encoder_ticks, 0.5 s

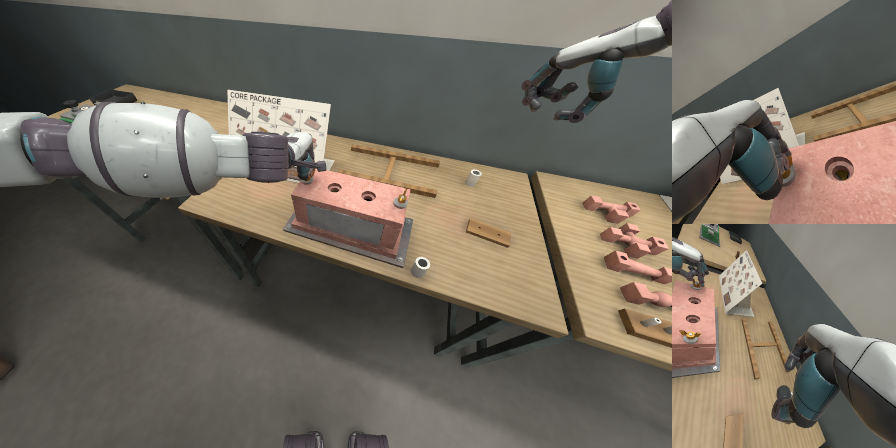R joints 140 77 -100 100 101 -65 -7, 705 -457 382, 0 -1 -100, 87 50 0, 16, tips 24 32 133, 26 84 135, 9 54 93. L joints 119 47 -106 121 24 -64 96, 753 78 198, 33 -13 -94, -94 3 -34, 0, tips 30 -55 100, 27 -64 155, 8 -55 93. Torso joints 445. Base. Head 0 51. Camera 212 0 614, 63 0 -78, 0 -100 0
3637,2928,909,3190,3201,1313,1965,16,24,32,133,26,84,135,9,54,93,3397,2578,844,3425,2324,1325,3140,0,30,-55,100,27,-64,155,8,-55,93,445,0,0,2048,2048,2629

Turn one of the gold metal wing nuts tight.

3640,2933,910,3197,3200,1311,1967,16,24,32,133,26,84,135,9,54,92,3409,2585,852,3445,2341,1316,3130,0,30,-54,100,32,-35,142,8,-55,93,445,0,0,2048,2048,2629
